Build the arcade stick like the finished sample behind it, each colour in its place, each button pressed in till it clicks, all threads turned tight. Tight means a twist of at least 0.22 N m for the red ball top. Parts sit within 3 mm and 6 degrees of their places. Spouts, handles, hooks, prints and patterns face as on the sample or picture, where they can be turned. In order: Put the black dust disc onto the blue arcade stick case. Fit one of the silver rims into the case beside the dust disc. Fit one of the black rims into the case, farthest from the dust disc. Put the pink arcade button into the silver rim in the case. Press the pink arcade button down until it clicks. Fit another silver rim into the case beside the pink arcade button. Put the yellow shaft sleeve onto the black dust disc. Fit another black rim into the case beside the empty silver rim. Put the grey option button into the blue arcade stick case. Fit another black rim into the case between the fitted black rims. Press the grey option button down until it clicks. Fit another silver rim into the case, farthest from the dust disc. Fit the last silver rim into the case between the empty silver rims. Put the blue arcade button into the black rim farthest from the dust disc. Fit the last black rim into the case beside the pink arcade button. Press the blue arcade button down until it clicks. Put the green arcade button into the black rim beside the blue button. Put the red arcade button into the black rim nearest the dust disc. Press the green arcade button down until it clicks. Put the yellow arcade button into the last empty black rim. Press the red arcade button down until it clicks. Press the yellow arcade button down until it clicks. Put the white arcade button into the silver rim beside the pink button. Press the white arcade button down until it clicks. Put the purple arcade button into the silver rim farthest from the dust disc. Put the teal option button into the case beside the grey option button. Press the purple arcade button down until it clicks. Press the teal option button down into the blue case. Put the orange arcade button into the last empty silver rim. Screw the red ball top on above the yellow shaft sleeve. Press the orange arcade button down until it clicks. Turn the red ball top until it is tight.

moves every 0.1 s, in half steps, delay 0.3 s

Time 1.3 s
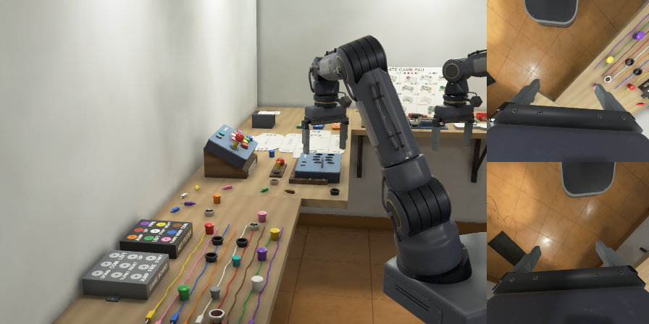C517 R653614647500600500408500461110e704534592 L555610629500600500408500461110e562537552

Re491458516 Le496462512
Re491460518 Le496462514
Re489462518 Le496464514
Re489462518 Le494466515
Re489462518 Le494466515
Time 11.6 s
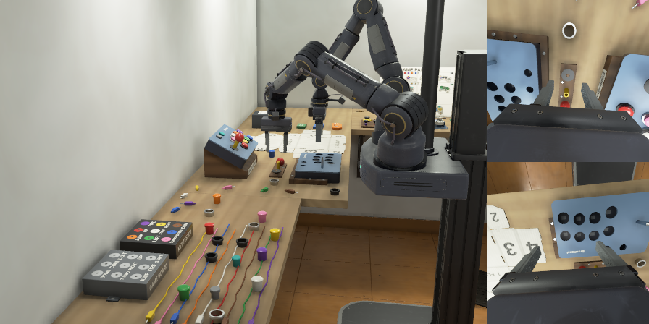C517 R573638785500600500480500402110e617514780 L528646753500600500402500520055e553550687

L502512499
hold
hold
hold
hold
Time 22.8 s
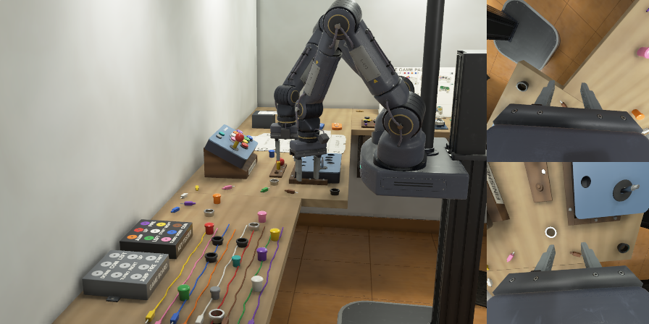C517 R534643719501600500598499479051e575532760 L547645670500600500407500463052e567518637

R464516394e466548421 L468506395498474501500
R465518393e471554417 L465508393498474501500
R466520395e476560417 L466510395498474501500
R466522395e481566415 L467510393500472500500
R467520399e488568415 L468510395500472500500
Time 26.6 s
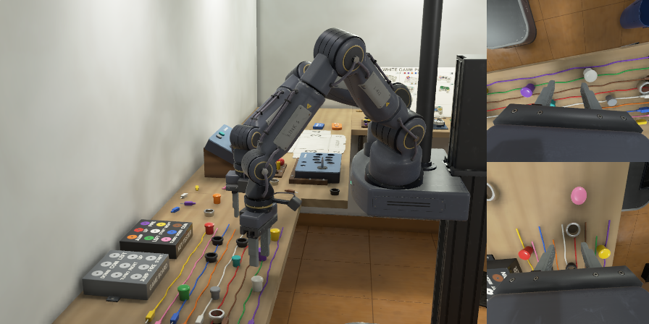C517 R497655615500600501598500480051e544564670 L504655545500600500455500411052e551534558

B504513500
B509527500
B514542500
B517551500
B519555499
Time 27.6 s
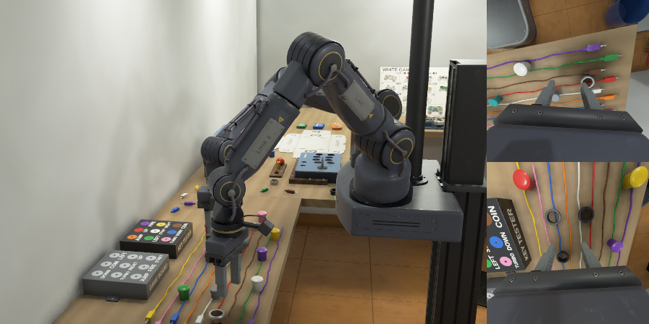C517 R479655581500600501598500480051e526564637 L486655511500600500455500411052e533534524

hold
hold
hold
hold
hold
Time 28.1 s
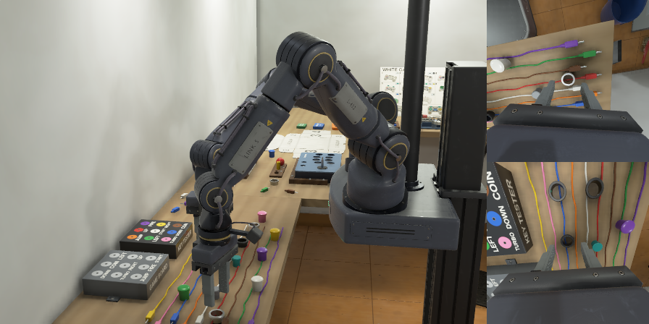C517 R475654574500600500598500479051e521564629 L481654504500600500455500411052e528533516

hold
hold
R502512499 L501510502
R500526500 L501524502
R500538500 L500538500
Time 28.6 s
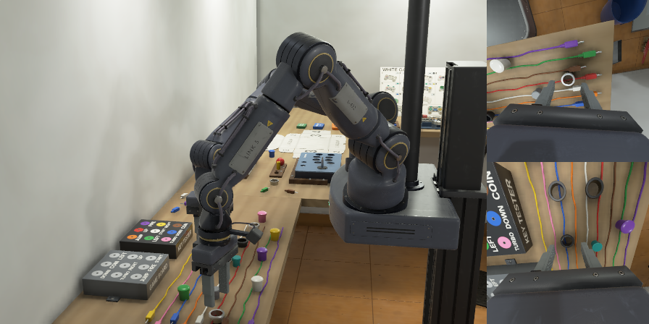C517 R475655573500600500598500480051e521564628 L481655503500600500455500411052e528534516

R500542500 L501542502
R502532499 L503532501
R503516501 L503516501
R503504501
L501500502
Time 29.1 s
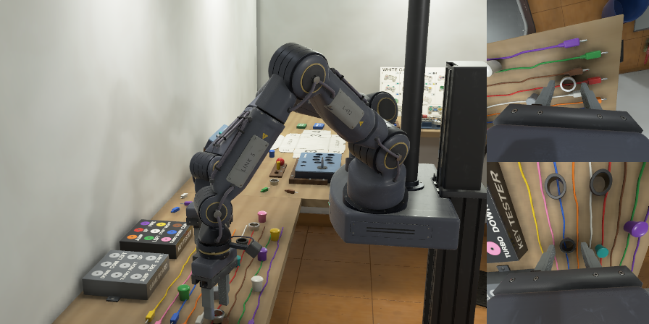C517 R474663573500600501598500480051e520569627 L481663504500600500455500411052e524538515

R501498502
R503498501500500500460 L501498502500500500460
R503498501500500500460 L503498501500500500460
R503498501498500501460 L503498501500500500460
R503498501498500501460
R503498501500500500466
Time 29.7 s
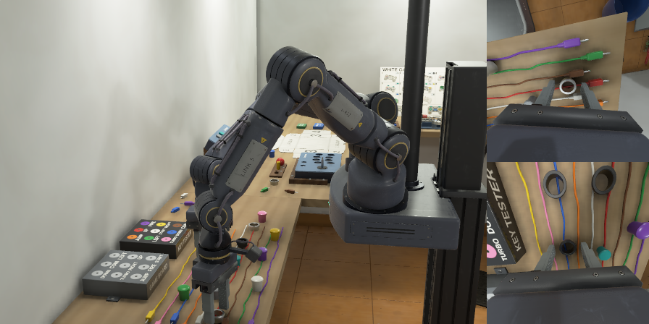C517 R474664573500600500598500479051e520571626 L481664503500600500455500411052e523540514

R503498501 L501498502500500500460
hold
hold
hold
hold
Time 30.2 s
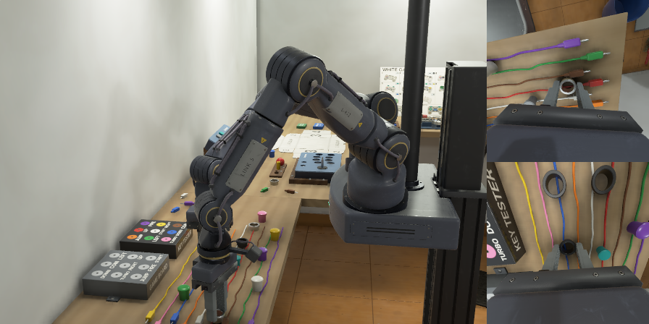C517 R474664573500600500598500480032e520571626 L481665503500600500455500411033e523540514

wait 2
R503484501 L503482501
R503468503 L503466503
R508450512 L507450514501502502500
R515444525 L512444530500506500500
R528450550 L520450557500514500500
R542462574 L527464584500522500500
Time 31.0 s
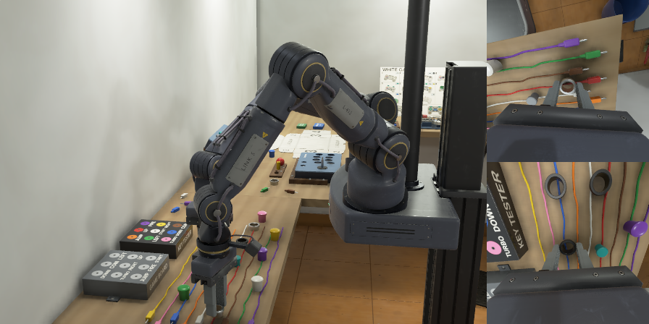C517 R474661573500600500598500480032e521569627 L481660504500600500455500411033e524538515

R552472590 L533474601500526500500
R557472597 L535474608500528500500
R558474601 L536476610500528500500
R558474601 L537476612500528500500
R557478599e531448578 L536478610500528500500
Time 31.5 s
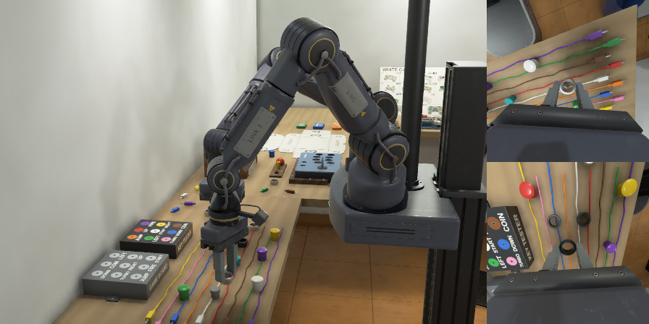C517 R484650589500600500598500479032e523551640 L487650522500600500440500420033e530527522

R559478598e535452577 L536480610502528499500
R559480598 L536482610502528499500
R558480601 L537482614500530500500
R558484601 L537482612500530500500
R557484599 L536484610500528500500
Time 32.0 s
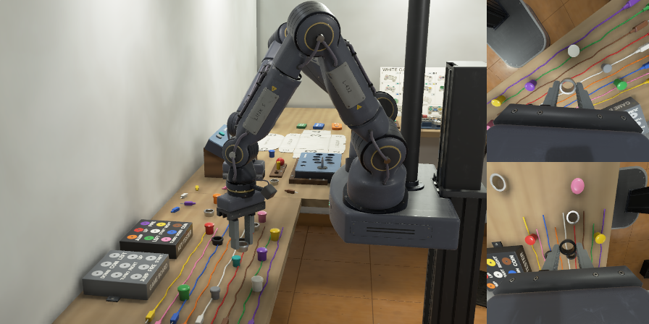C517 R498644615500600500598500479032e531535661 L495645551500600500422500437033e533520533

R557486599 L536486610502528499500
R558488601 L538486612502528499500
R557490599 L538488610500528500500
R559490598 L537488612500530500500
R557490599 L536490610500530500500
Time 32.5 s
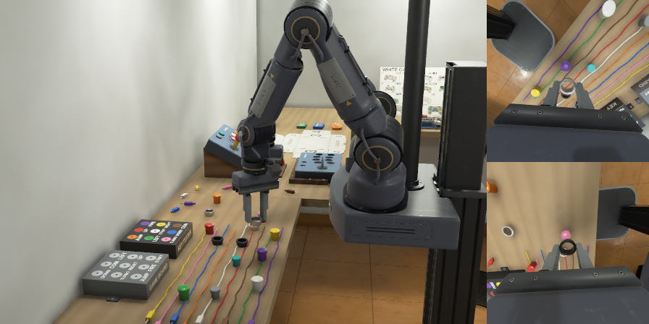C517 R513640641500600500598500480032e545524679 L505641580500600500409500460033e532517545

R557492599 L536492610502528499500
R557494597 L536494610502528499500
R559496596 L534494611502528499500
R556498595 L536496610500530500500
R551498588 L536496610500528500500
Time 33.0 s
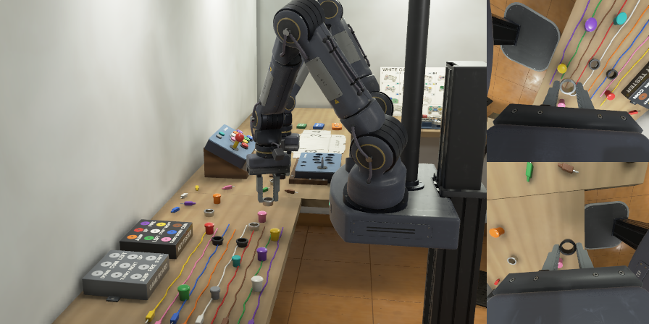C517 R528638666500600500598500480032e564517692 L514639608500600500401500484033e529517562

R541498569 L534498605500528500500
R532498550 L531498597502526499500
R519500530 L527500579502520499500
R509498514 L520500557502514499500
L512500536503510501500
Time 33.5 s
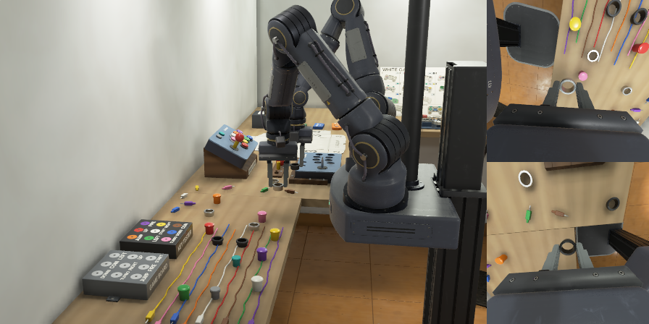C517 R540638688500600500598500479032e581514698 L523638637500600499401500510033e527522581

L505498515
L503498503500502500500
hold
R501500497
hold
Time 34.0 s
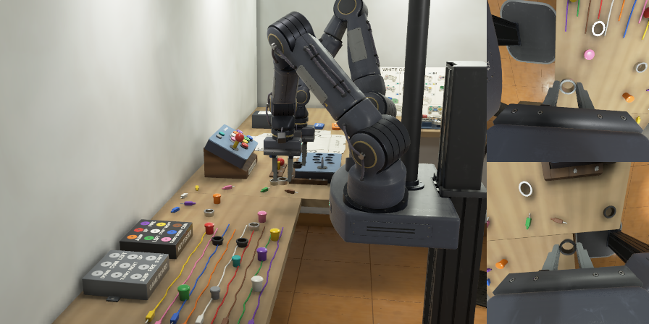C517 R542638692500600500598500479032e584514698 L526638649500600500402500520033e527526591

hold
hold
R501498496 L501500496
R502498493 L500500494
hold
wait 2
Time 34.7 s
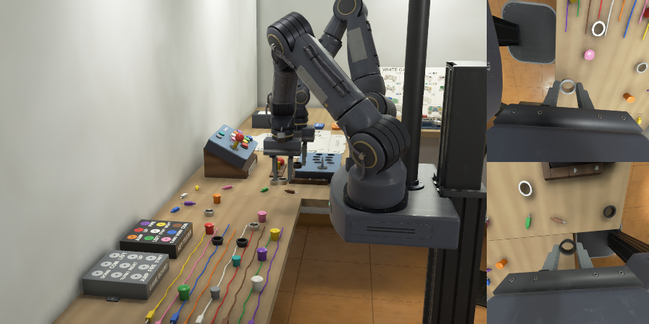C517 R542638691500600500598500479032e584514698 L526638648500600500402500520033e526527591

B499498500
B496490500
B491475500
B486460500
B483451501
B482447501
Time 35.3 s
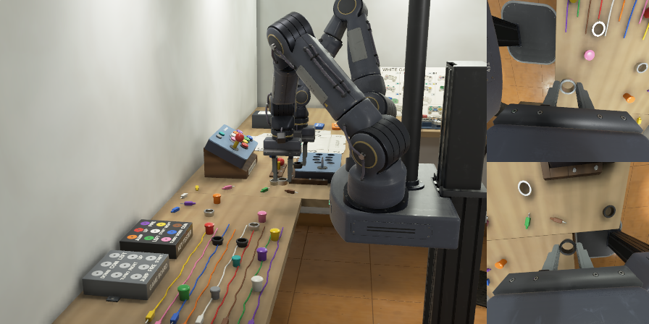C517 R542638692501600500598500479032e584514699 L526638649500600500402500520033e527526592

B483450500
B485457500
B489469500
B494485500
B498493500
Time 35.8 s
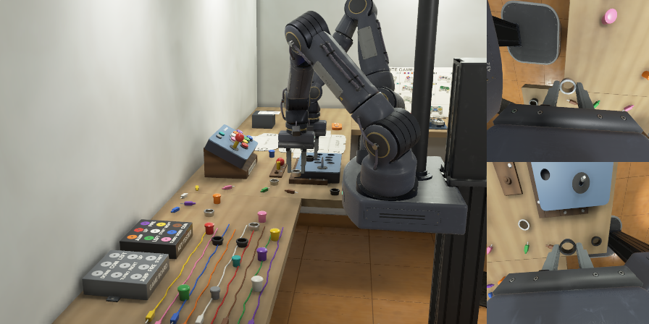C517 R556638714500600500598500480032e597514721 L540638671500600500402500520033e540526613

B499488500
B498476500
B497463500
B495452500
B495445499
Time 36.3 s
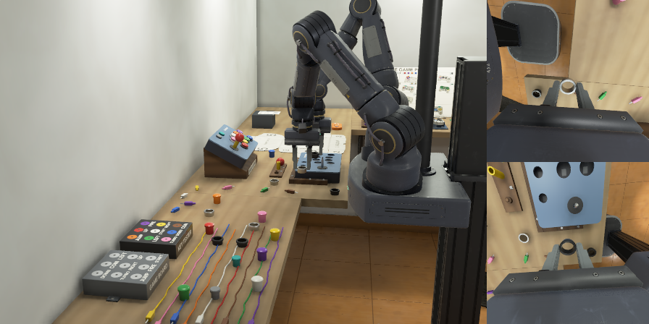C517 R560638722501600501598500480032e602514730 L544638679500600500402500520033e545526622

B494439499
B494435500
B493432500
B493432500
B494433499
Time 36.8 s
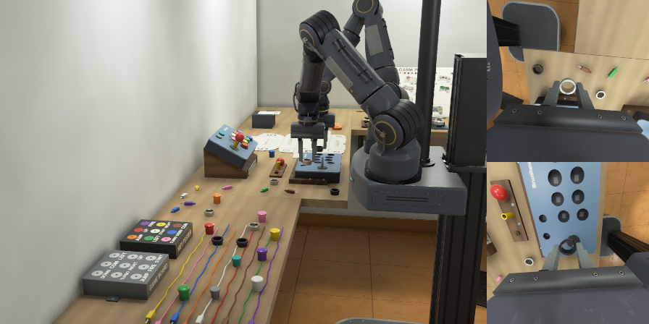C517 R568638747500600500598500479032e610514754 L552638704500600500402500520033e553526647

B494435500
B494441500
B495448500
L502498495 B496457499
B497468499
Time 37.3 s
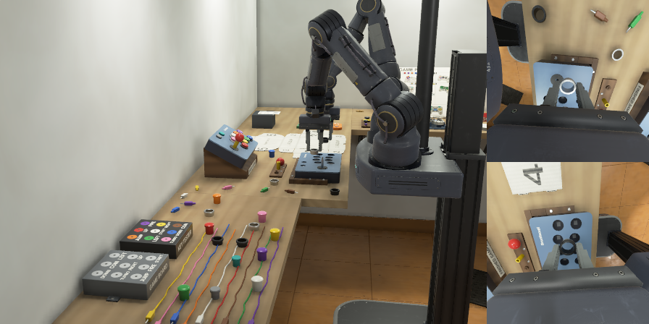C517 R579638781500600500598500479032e620514787 L563638738500600500402500520033e563526680

B498479500
B499490500
hold
hold
hold
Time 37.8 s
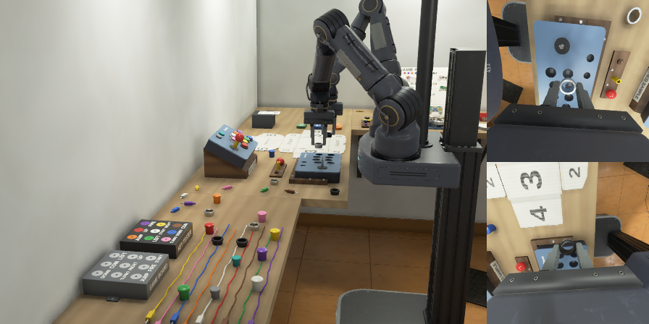C517 R585638800500600500598500479032e626514807 L569638757500600500402500520033e569526699

hold
hold
R501498497 L501498497
hold
hold
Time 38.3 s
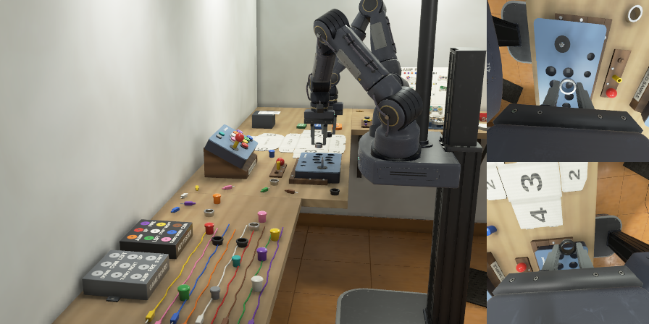C517 R585638801500600500598500479032e627514807 L569638758500600500402500521033e569526700

hold
L501508497
L501520496
L499536492
L499544492
L500546494
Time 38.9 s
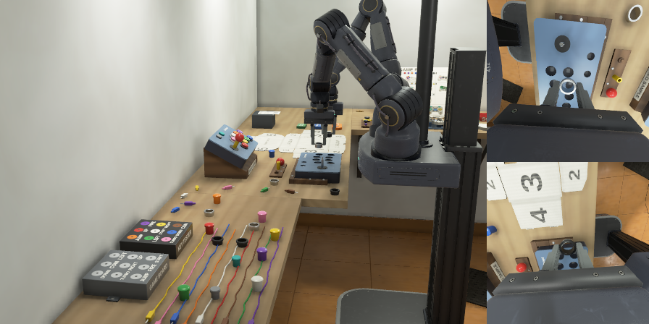C517 R585638801500600500598500479032e627514807 L569639758500600500402500521033e569527700

L501538497
L501524497
L501514497
L501510497
L501510497
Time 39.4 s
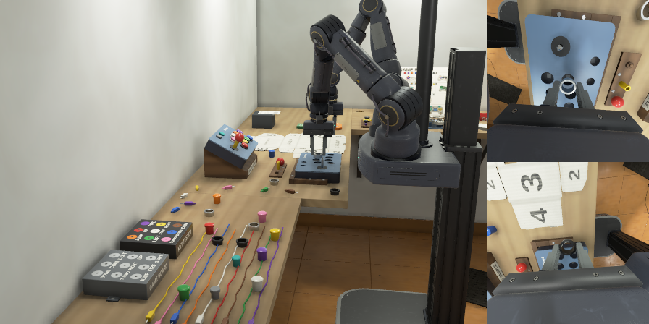C517 R585638801500600500598500479032e627514807 L569649757500600500402500520033e567531705

L501510497
L501510497
L502512499
L502512499
L502518499
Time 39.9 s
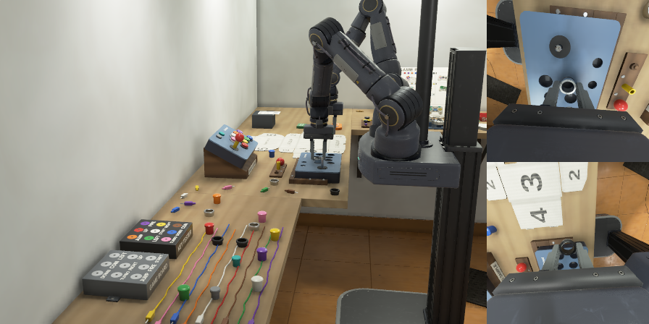C517 R585638801500600500598500479032e627514807 L569653757500600500402500521033e566533707

L502520499
L501518497
hold
hold
hold
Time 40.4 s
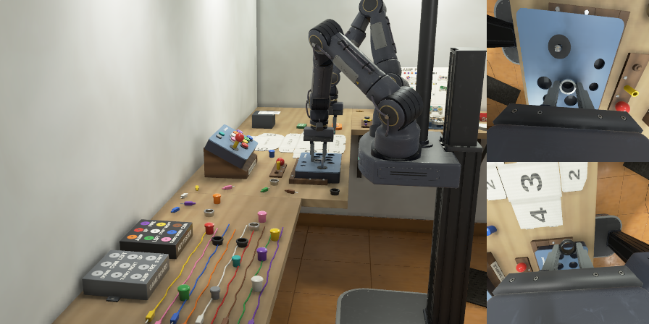C517 R585638801500600500598500479032e627514808 L569655757500600500402500520033e566534709

L501508497500500500510
L501508497500500500506
hold
hold
L503502497
L503492497
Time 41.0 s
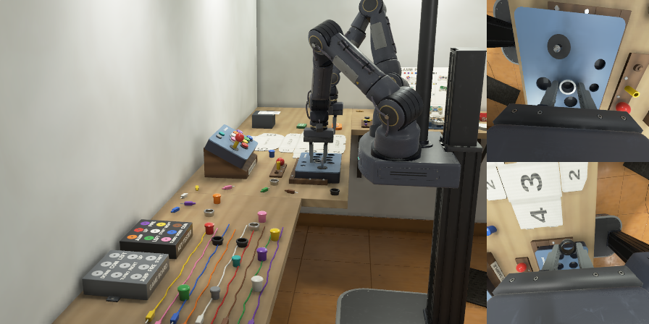C517 R585638801500600500598500479032e627514808 L568656757500600500402500520042e566535709

L503486497
L502484499
L502488499
hold
hold
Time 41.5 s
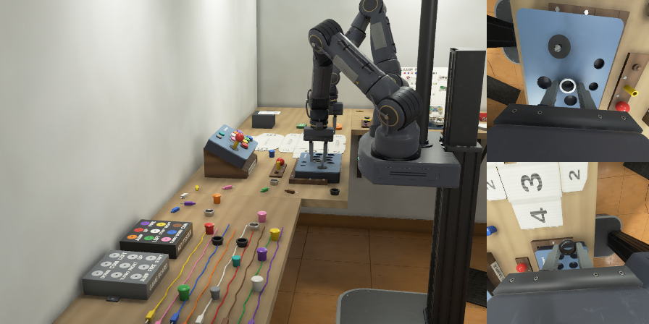C517 R585638801500600500598500479032e627514807 L569654757500600500402500520039e566534709

L501498497500500500478
hold
hold
L502500499
hold
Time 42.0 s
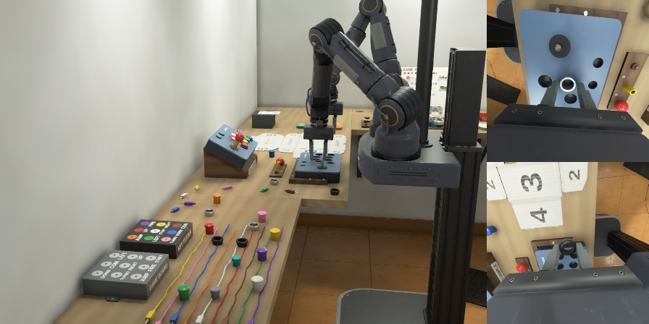C517 R585638801500600500598500479032e627514807 L569653757500600500402500521036e567533708

hold
L501500497
L501510497
L501520497
L501526497
L501530497
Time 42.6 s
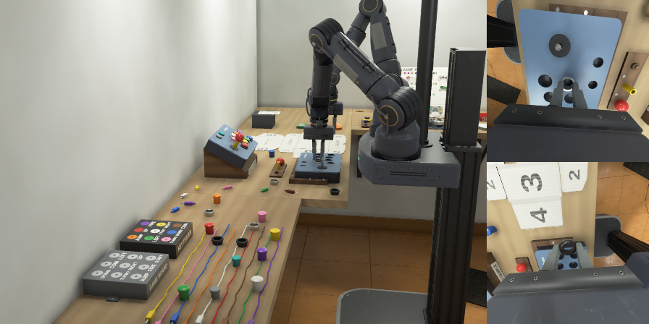C517 R585638801500600500598500479032e627514807 L569653757500600500402500520017e567533708

L501532497
hold
hold
R500504487 L501518497
R500510470 L501502496
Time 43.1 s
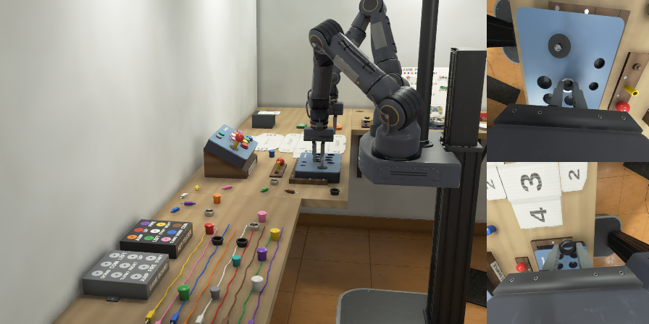C517 R585638800500600500598500479032e626514808 L569655757500600500402500520017e566534709

R503520448 L496474489
R505526435500498500500 L492446477500500500530
R504530433 L480434454
R505526446 L470444430
R503518467 L459462412
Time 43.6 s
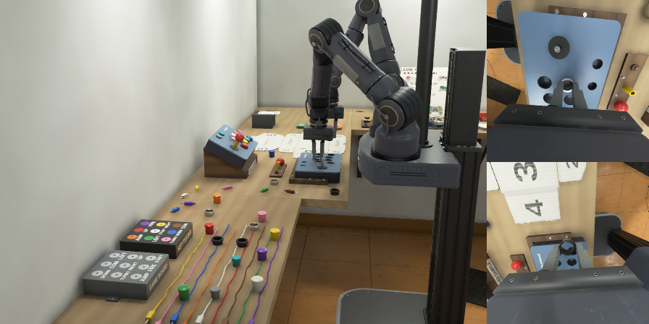C517 R585642793500600500598500479032e623515807 L568652756500600500402500521017e566534708

R503508484 L457480405
L453496400
R501500497 L452506398
L452512398
L452512398
